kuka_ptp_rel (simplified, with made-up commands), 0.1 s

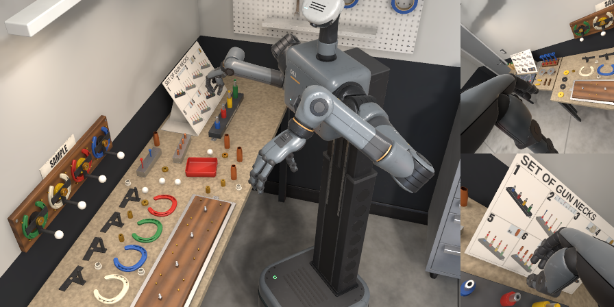R joints -38 13 46 120 25 -66 18, 171 -647 1029, -1 0 -100, 54 -84 -1, 19, tips 17 29 123, 25 65 125, 6 65 125, -13 40 66. L joints 14 85 27 123 86 -96 34, 472 381 1431, 0 0 -100, -100 0 0, 96, tips 17 13 122, 29 -106 123, 6 -107 125, -18 -107 121. Torso joints 856. Base. Camera 1005 1250 2318, -33 -71 -63, -89 45 -3

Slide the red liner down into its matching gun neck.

R: PTP_REL {A1 1.22, A2 1.23, A3 -2.61, A4 0.64, A5 -1.81, A6 -1.13, A7 1.81}
R: GRIP(20.5)
L: PTP_REL {A1 0.04, A2 0.03, A3 -0.07, A4 -0.12, A5 0.01, A6 0.04, A7 -0.08}
